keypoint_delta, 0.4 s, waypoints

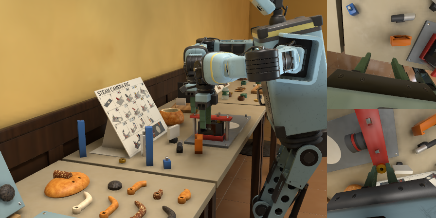R 135 384 1667, 0 100 0, -40 0 -92, 25. L 155 378 1402, 1 100 0, 38 0 92, 59. Base. Camera 1376, 0 22 97, 100 2 0

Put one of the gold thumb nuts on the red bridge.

R500505500490500477510500523 L500500500
